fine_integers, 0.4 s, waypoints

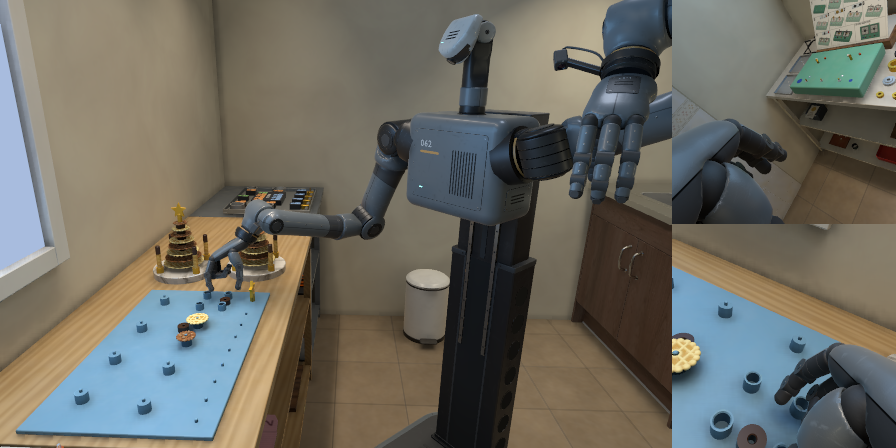R 547 -396 55, 16 30 -94, 81 -59 -5, 35, tips 17 11 124, 27 82 125, 6 44 75, -13 40 67. L 393 441 476, 0 0 -100, -94 -34 0, 96, tips 17 13 122, 29 -106 123, 6 -107 125, -18 -107 121. Base. Camera 1006 690 596, -59 -75 -30, -79 61 1
54662,-39620,5469,-26016,-13099,-4175,3521,1683,1101,12363,2673,8181,12505,560,4363,7484,-1311,4024,6654,39311,44090,47574,-25712,18020,5,9600,1686,1264,12196,2906,-10598,12349,560,-10690,12459,-1799,-10702,12099,0,0,0

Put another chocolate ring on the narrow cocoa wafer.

55368,-38600,3739,-26024,-13097,-4178,1697,1683,2301,12363,2564,6891,12509,560,4371,7537,-1311,4024,6749,39291,44112,47562,-25712,18022,6,9600,1683,1263,12196,2906,-10597,12349,560,-10689,12459,-1799,-10703,12099,-9,0,6
